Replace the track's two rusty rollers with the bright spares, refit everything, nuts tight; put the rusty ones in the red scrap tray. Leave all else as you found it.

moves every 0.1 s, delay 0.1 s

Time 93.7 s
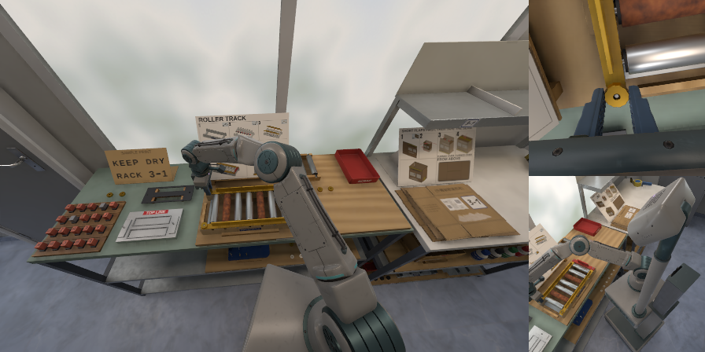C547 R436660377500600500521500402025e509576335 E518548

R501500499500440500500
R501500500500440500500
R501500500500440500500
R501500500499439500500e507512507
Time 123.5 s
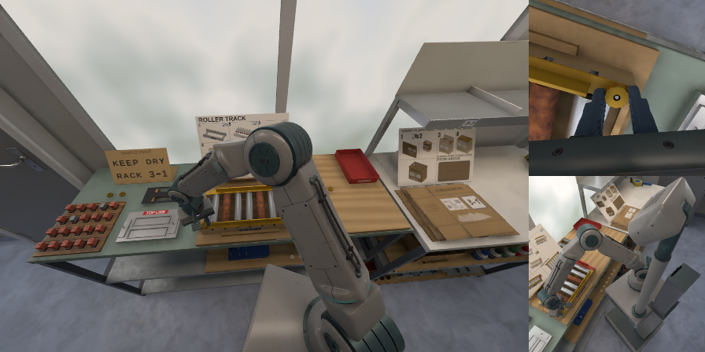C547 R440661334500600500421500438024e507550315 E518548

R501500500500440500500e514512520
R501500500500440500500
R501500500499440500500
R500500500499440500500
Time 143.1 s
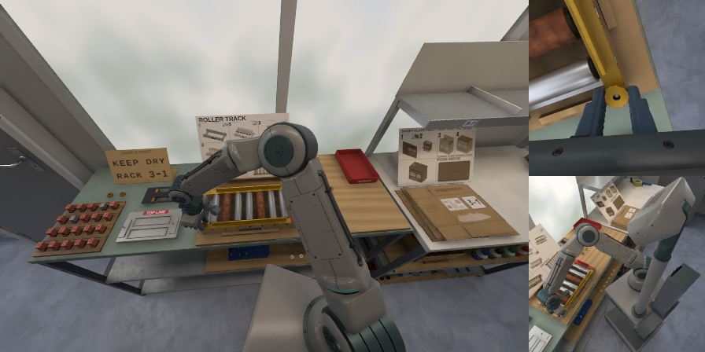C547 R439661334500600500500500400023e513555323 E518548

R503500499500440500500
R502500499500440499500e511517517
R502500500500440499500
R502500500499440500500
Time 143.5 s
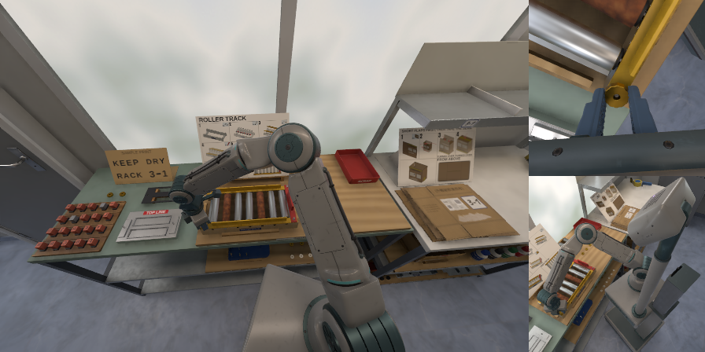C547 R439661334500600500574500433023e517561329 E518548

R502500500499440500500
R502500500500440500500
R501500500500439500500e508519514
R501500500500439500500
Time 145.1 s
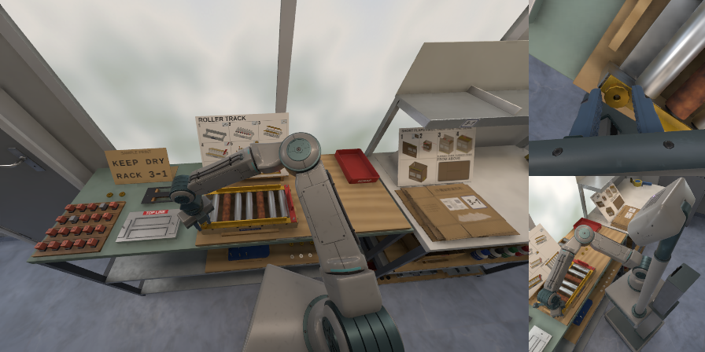C547 R440661334500600500574500567031e523573338 E518548

R500500500500553500500e495487492
R501500500500559500500
R500500500500560500500
R500499500500560500500
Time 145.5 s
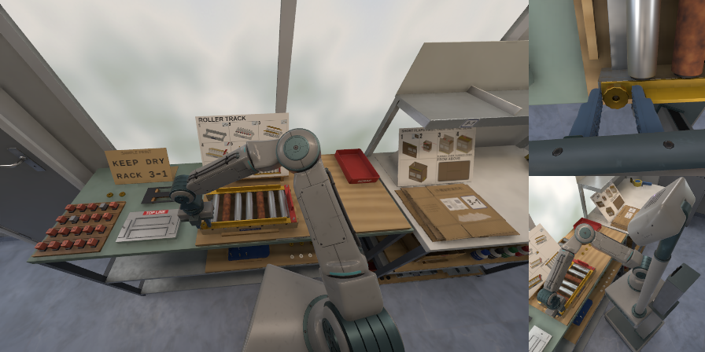C547 R440661334500600500600500490031e520566333 E518548

R500500500500560500500e492484487
R501500500500561499500
R501500500500560499500
R500499500501560500500e490485485
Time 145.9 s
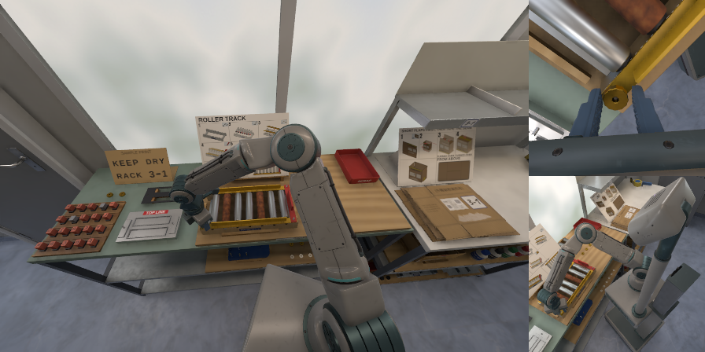C547 R440661334500600500559500420031e516559328 E518548

R500499500501560500500
R500500500500561500500
R500500500500560500500
R500500499500560500500
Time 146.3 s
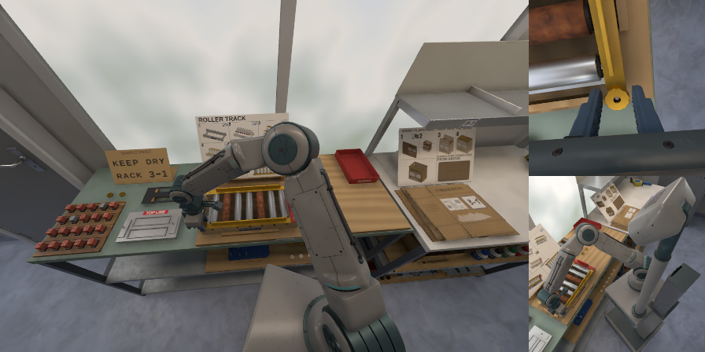C547 R440661334500600500480500402031e512554321 E518548

R501499500500560500500
R500499500500560500500e490491485
R500500500500560500500
R500500500500560500500
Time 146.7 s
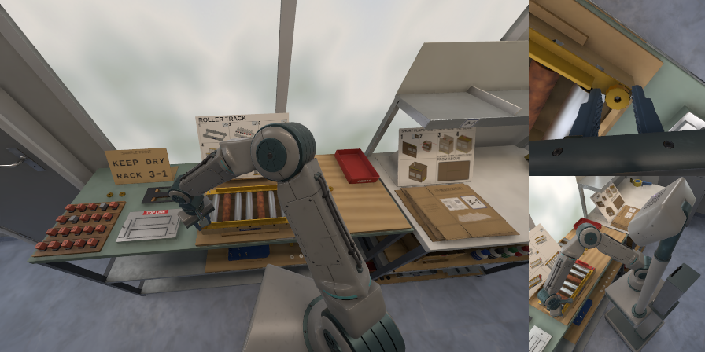C547 R440661334500600500420500440031e508550316 E518548

R501499500500560500500
R500499500500560500500
R501500500500560500500
R500500500500560500500
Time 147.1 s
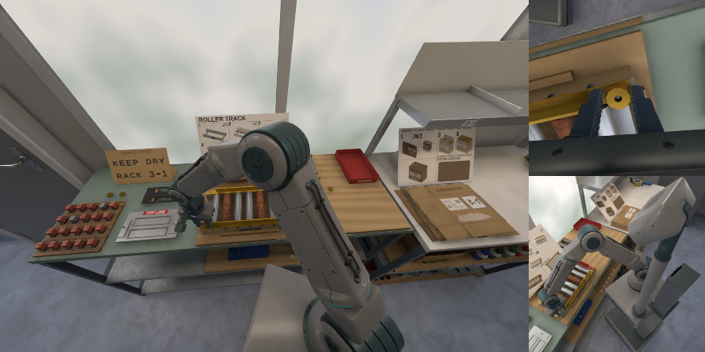C547 R440661334500600500404500529031e502546307 E518548

R500500500500560499500e489496485
R500500500500560500500
R500500501501559500500
R500499500501550500500
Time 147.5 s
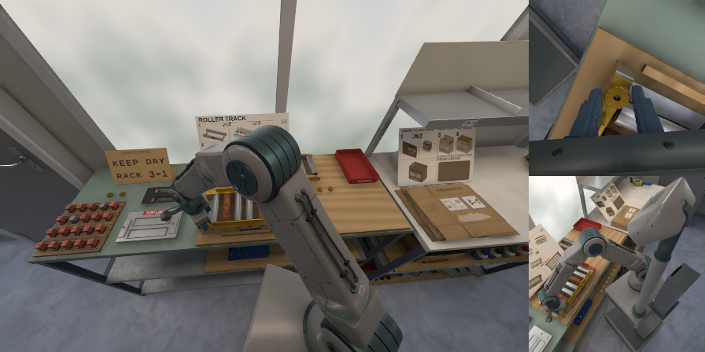C547 R440661334500600500449500586031e499545303 E518548

R500499499500537500488
R501500500500520500500
R501500500500504500500
R501500500500486500500
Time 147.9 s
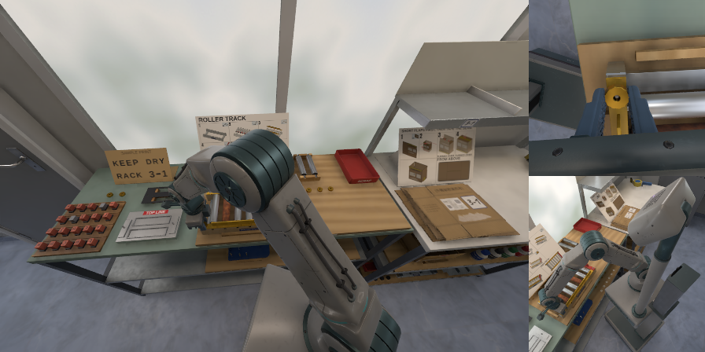C547 R440661334500600500490500599023e495545298 E518548

R501500500500472500500
R501500500500457500500
R501500500500447500500
R501500500500441500500e513504519
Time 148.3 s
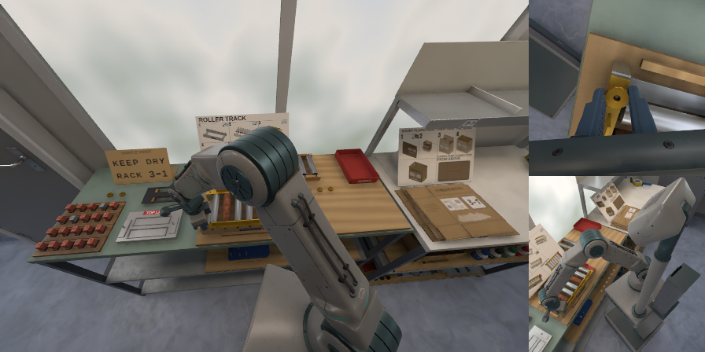C547 R440661334500600500440500580023e498545302 E518548

R501500500500440500500
R501500500500440500500
R501501500500440500500
R501501499499440500500
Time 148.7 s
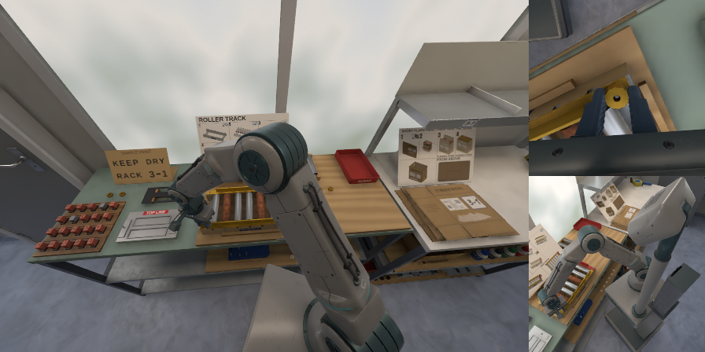C547 R440661334500600500400500510023e504547309 E518548

R501501499499440500500
R501501499500440500500e514510520
R501501499500439500500
R501501499499439500500
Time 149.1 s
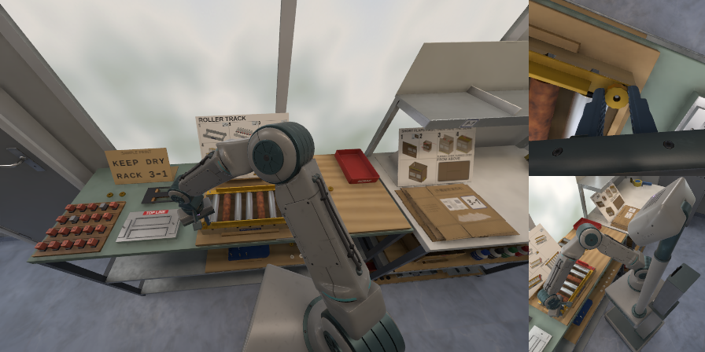C547 R440661334500600501419500441023e507549314 E518548

R501501499499440499500
R501501499500440500500
R501501499500440500500
R501501499499440500500
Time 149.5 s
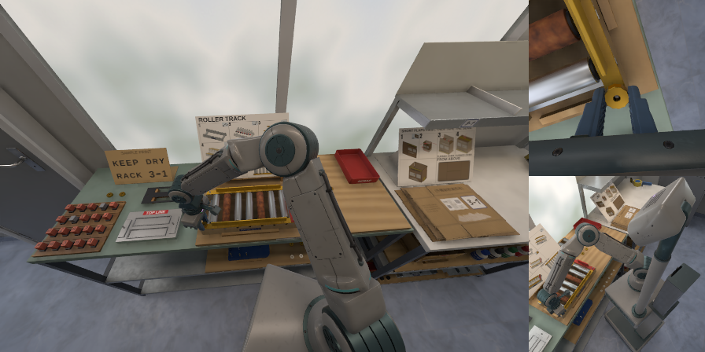C547 R440661334500600500490500401023e512554321 E518548

R501501499499440500500e512517519
R501501499500439500500
R501501499500439500500
R501501499500440500500
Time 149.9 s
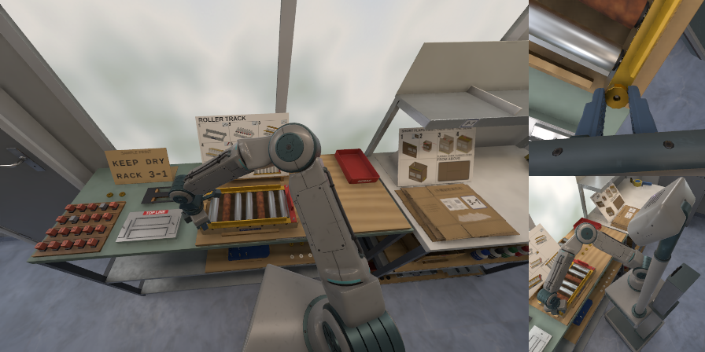C547 R440661334500600500575500433023e517561329 E518548

R501501499499440500500e510519516
R501501499499440500500
R501501499500440500500
R501501499500440500500e507518512
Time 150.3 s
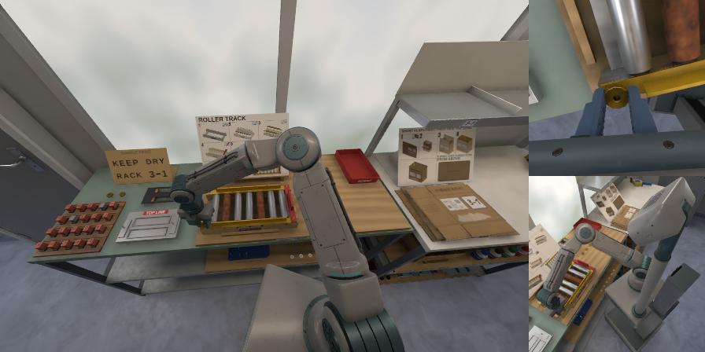C547 R440661334500600500600500500023e520566334 E518548

R501501499499441500500
R501501499499450500500
R500501499500462500500
R500499499500479500500
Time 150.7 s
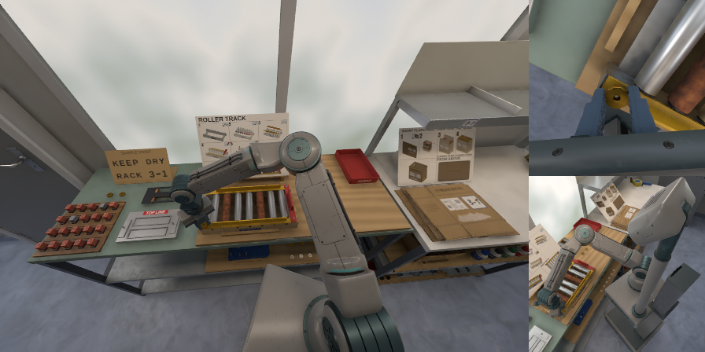C547 R440661334500600500570500571023e523573338 E518548

R500498499500491500500
hold
hold
hold
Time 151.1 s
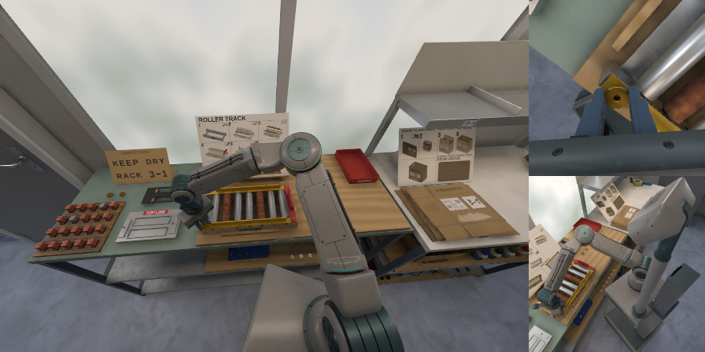C547 R440660334500600500564500577023e523573338 E518548

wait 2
R501489500
R502478501499501500500e507493498
R512469505500503500500e517486497
R525469512500506500500
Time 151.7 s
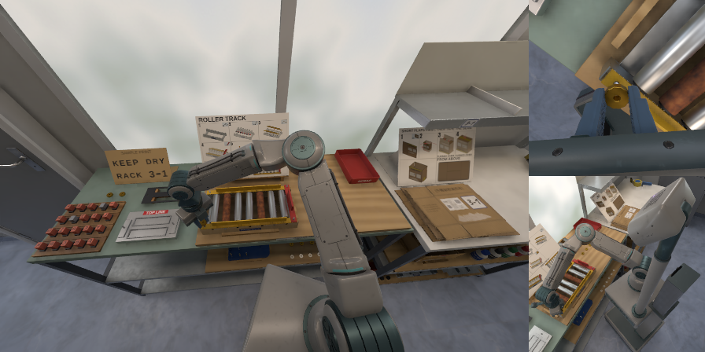C547 R441653335500600500565500576023e526570338 E518548

R543478521500512500500
R556490527500518500500
R564498530500524500500
R565499531500529500500e555486491
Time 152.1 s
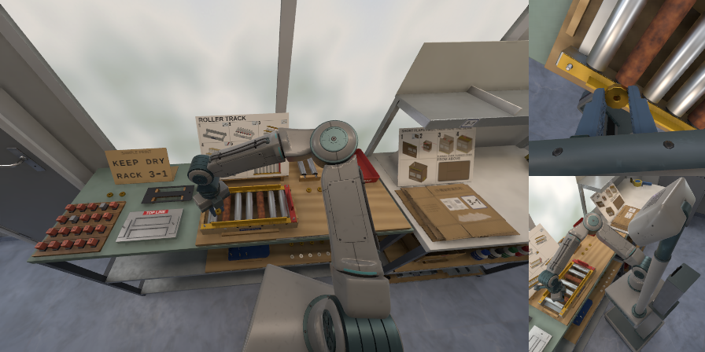C547 R458647343500600501578500563023e539564336 E518548

R565499531499536499500
R565500531499542499500
R565500531500548499500
R564500531500553500500
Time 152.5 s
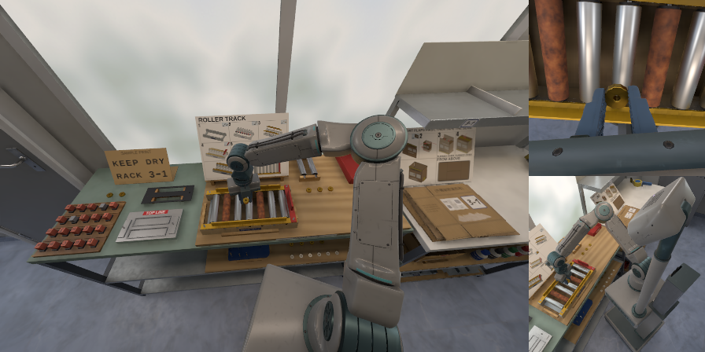C547 R488647357500600500600500506023e564556329 E518548

R564499531500556500500e530484477
R565500531500558499500e526487479
R565500531500556499500
R565500530500553499500
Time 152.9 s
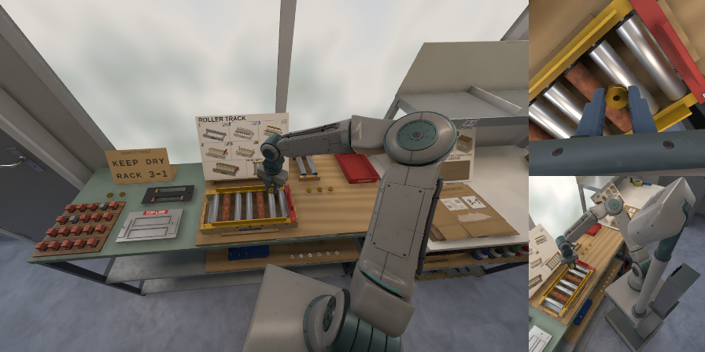C547 R513647369500600500575500434023e575550320 E518548

R564500531500547499500
R562504530500541499500
R553521526500534500500
R541539519500529500500
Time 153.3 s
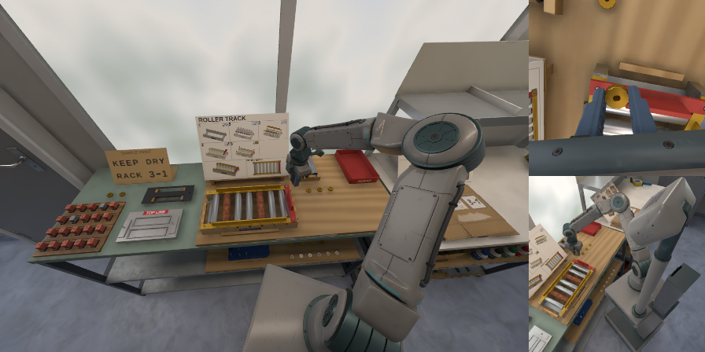C547 R536648380500600500530500405023e580549317 E518548

R523550510500522499500e506523518
R508549504501516499500
R499541500501509500500
R499530499501505500500
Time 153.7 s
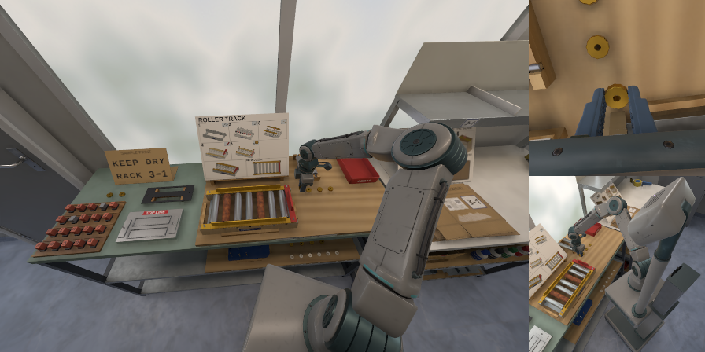C547 R544669384500600500500500400023e582559324 E518548

R499520499500502500500
R500514499
R499507500
R500503500
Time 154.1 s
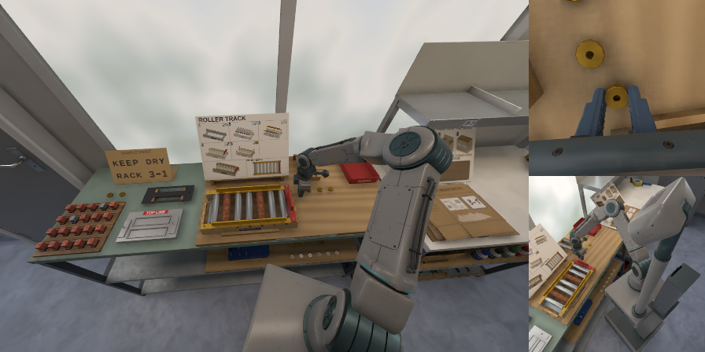C547 R544675384500600500498500400023e582562327 E518548

hold
hold
R500500500
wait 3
R500500500500500500511
hold
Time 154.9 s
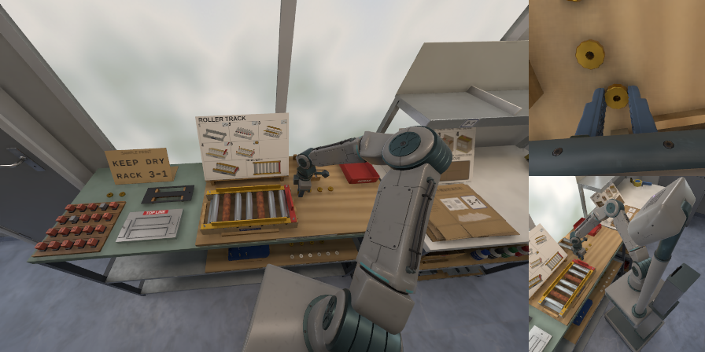C547 R544675384500600500498500400025e582562327 E518548

hold
hold
R500497500
R500488500
R500476500500501500500
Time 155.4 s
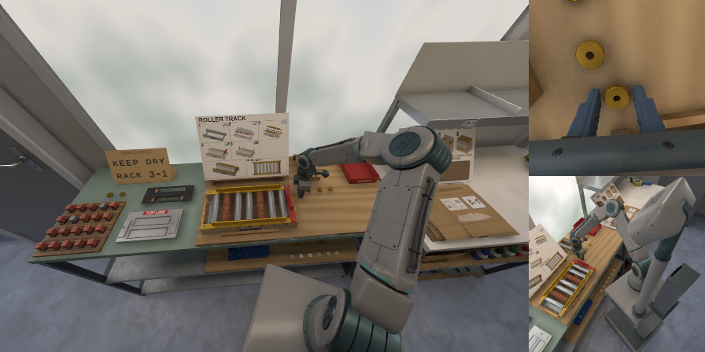C547 R544674384500600500498500400034e582561326 E518548

R500464500500504500500
R499457499500511500496
R497452496500524500500
R492455489500538500500
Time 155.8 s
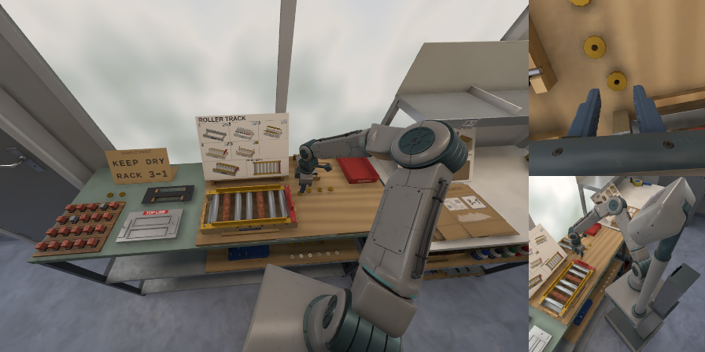C547 R543660384500600500488500401030e579551319 E518548

R483467476500550500500
R475483466499556500500e469468476
R474493465499558500500e469474480
R478499470499555500500e471480484
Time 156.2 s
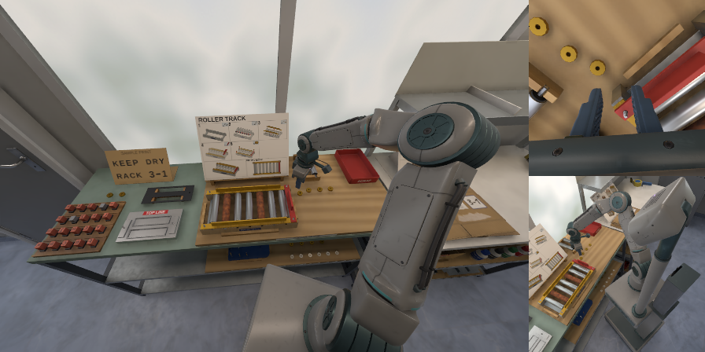C547 R536648374500600500427500431030e568538309 E518548

R483500476500549500500e474484487
R486501481500539500500
R489502486500524500500
R493504490499511500500
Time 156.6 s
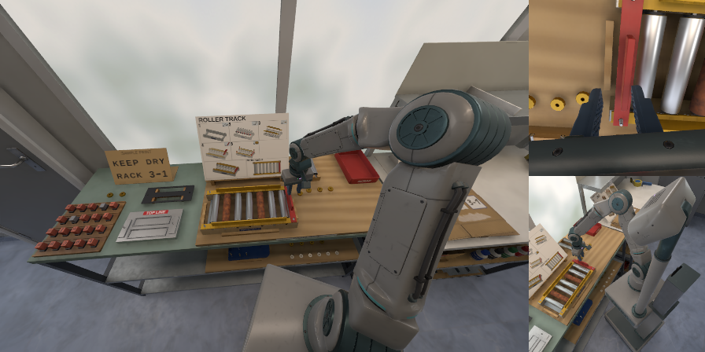C547 R529649364500600501401500487030e559533305 E518548

hold
R499501498
hold
hold
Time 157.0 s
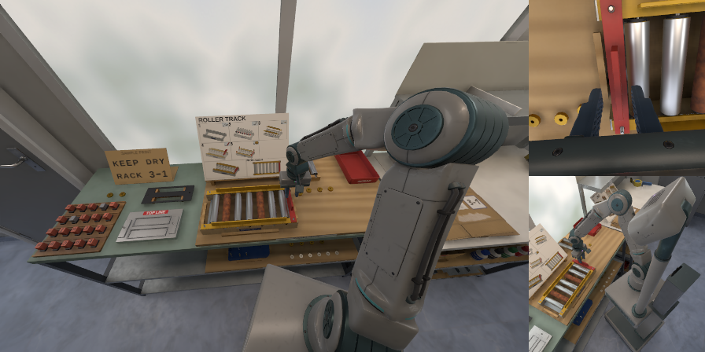C547 R528650362500600500400500492030e558533304 E518548

R500507500
R500514501
R500519501
R500519500
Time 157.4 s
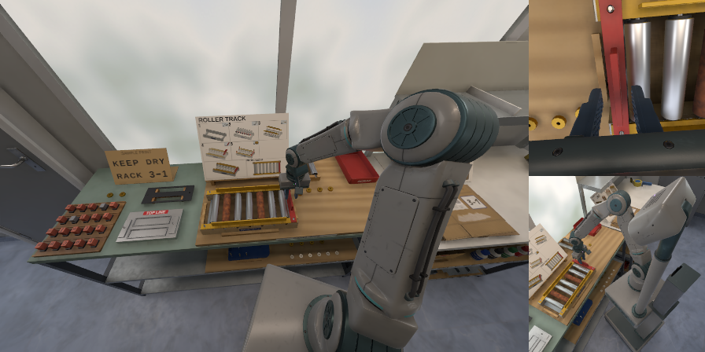C547 R528654363500600500400500492030e558535307 E518548

R500517499
R500513500
R500507500
hold
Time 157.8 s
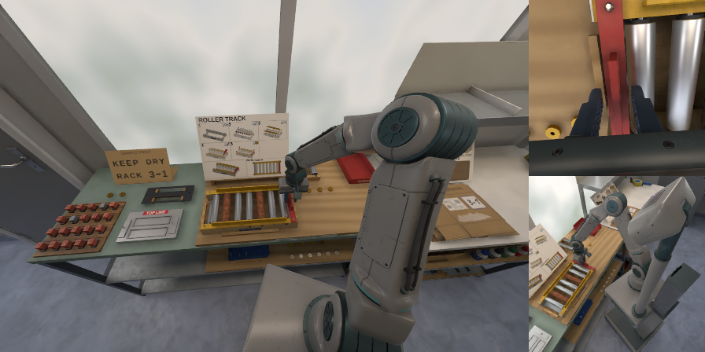C547 R528660363500600500400500492030e558537310 E518548

hold
R501499500500501500470
hold
hold
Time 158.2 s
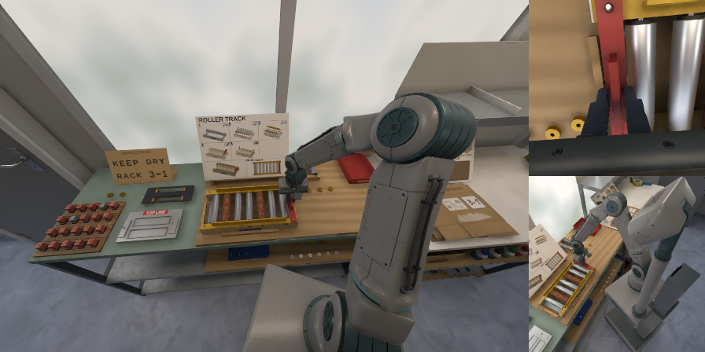C547 R528660362500600500400500493007e558537311 E518548

R500500500
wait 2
R500497500
R500494500
R500490500
R500486500
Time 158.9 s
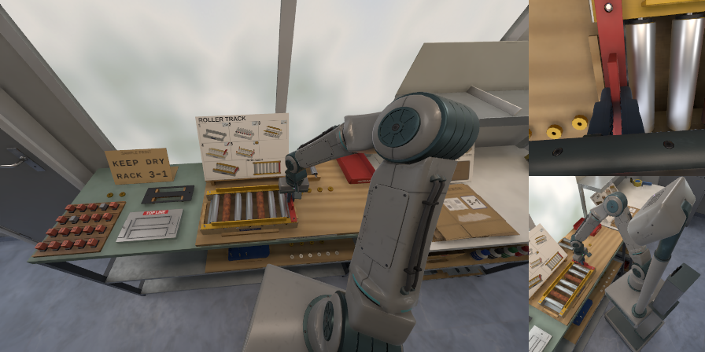C547 R528658362500600500400500493007e558536310 E518548

R500482501
R501479501
R507479502500499500500
R516482504500497500500
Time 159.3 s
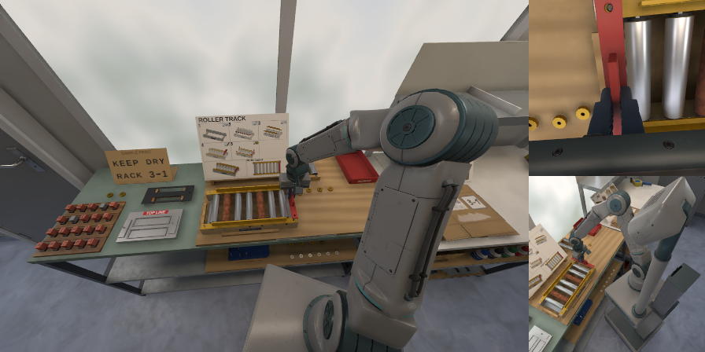C547 R529650363500600500400500492007e558533305 E518548

R529488507500488500500
R540494510500478500500
R548498513500464500500e536508498
R552500514500454500500
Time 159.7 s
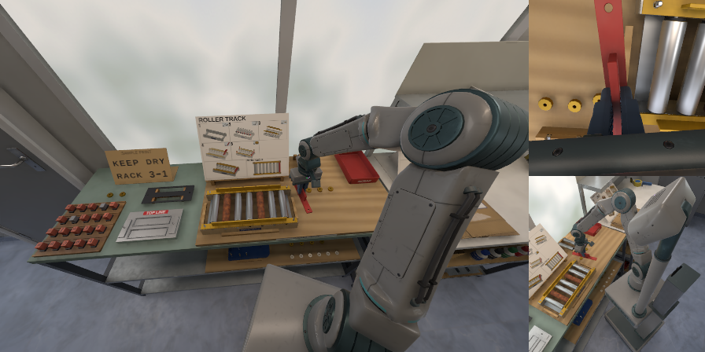C547 R543647367500600500407500464007e567533303 E518548

R554500514500448501500
R553501513500446501500
R552505513501446500500
R548513513501447500500
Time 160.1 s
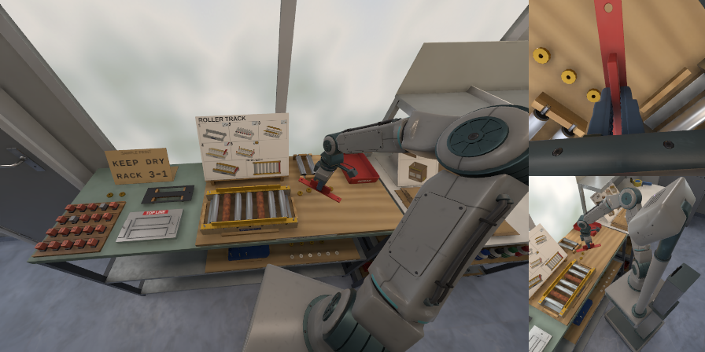C547 R564648372500600500455500411007e585540302 E518548

R535528510501454500500
R521541505500463500500
R508544502500477499500e519528517
R501538500500489499500
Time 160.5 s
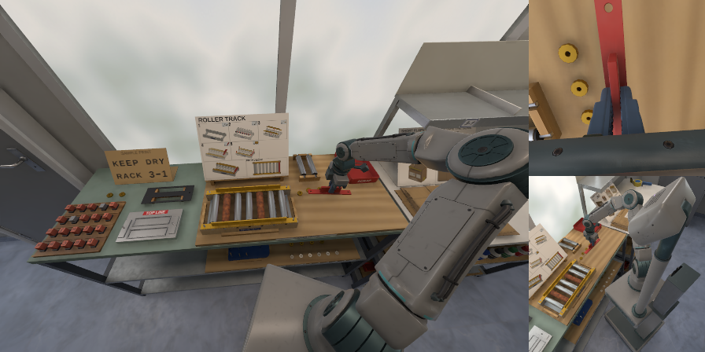C547 R575662375500600500505500400007e597552307 E518548

R499530499
R499523499
R500517500
R500512500
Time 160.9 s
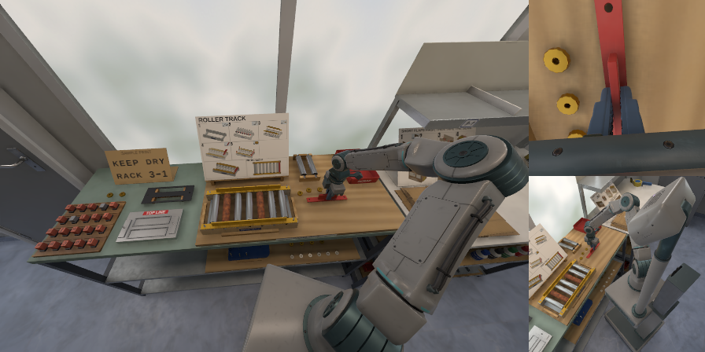C547 R575672375500600500508500400007e598557312 E518548

R500506500
hold
hold
R500500500
hold
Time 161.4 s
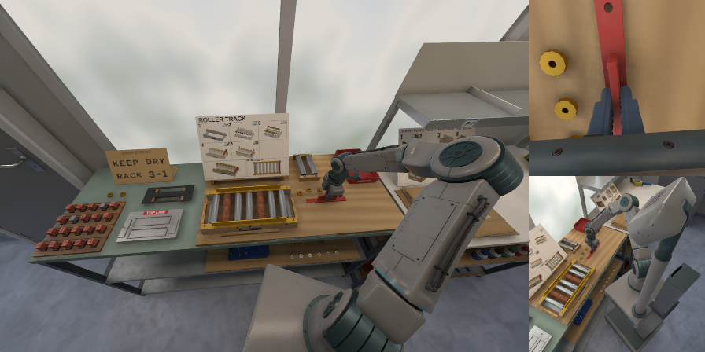C547 R575673375500600500508500400007e598558312 E518548

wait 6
R500500500500500500522
hold
hold
hold
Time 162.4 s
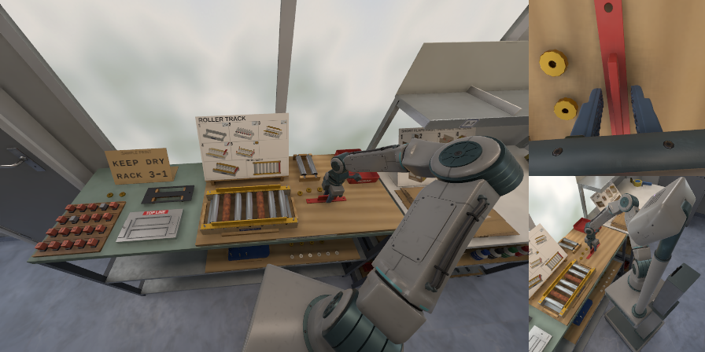C547 R575673375500600500508500400029e598558312 E518548

R500498500
R500491500
R500481500
R500467499
R496457498500500501496
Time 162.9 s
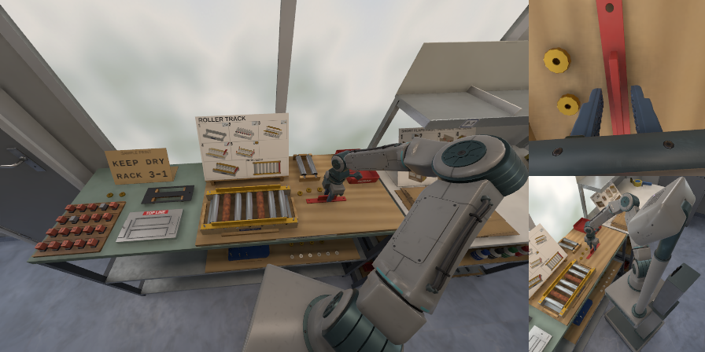C547 R575670375500600500508500400029e598556311 E518548

R481456492
R464464485500500500500
R449479480
R441491477e474482498
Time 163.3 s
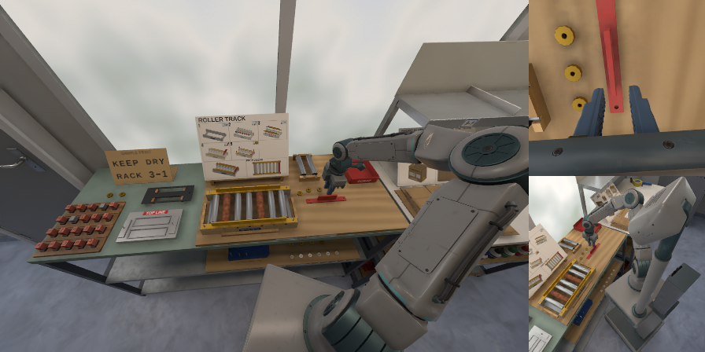C547 R565652371500600500508500400025e590543303 E518548

R439499475
R438500474
R438500474
R438500474
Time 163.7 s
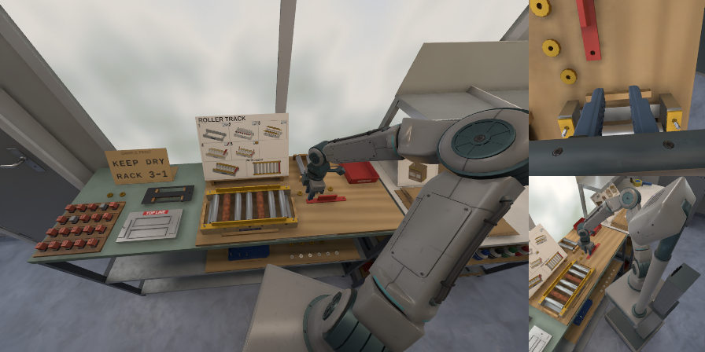C547 R541651361500600500508500400025e578538304 E518548

R439500474
R438500474
R438500474
R439500475e468500510
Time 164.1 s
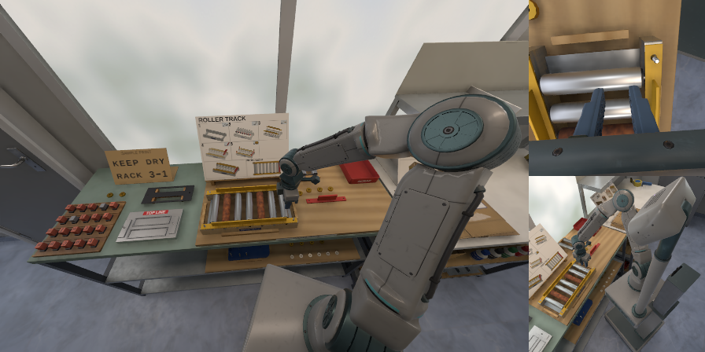C547 R519652352500600500508500400025e567536306 E518548

R442500476e469502510
R448500478e470503510
R458500482
R468501486
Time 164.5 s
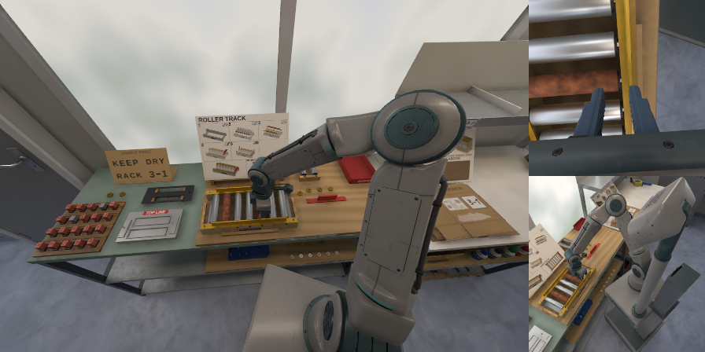C547 R494652341500600500508500400025e552536311 E518548

R478503491
R485505494
R492504497
hold
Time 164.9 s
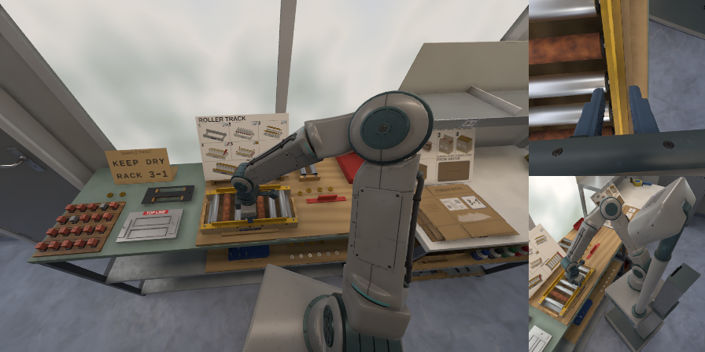C547 R485653338500600500508500400025e547537313 E518548

hold
hold
hold
R500505500
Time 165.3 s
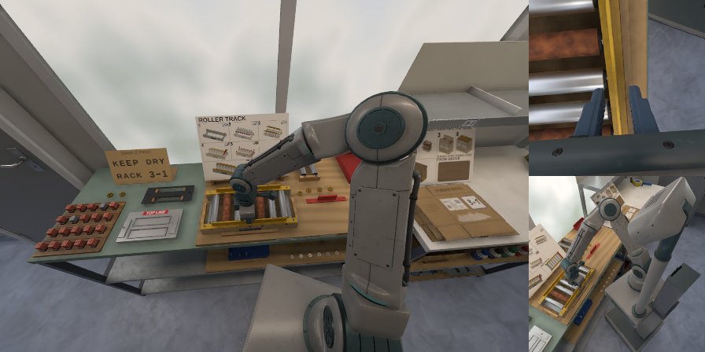C547 R485653338500600500508500400025e547537313 E518548

R501511500
R500515501
R500515500
R500513500
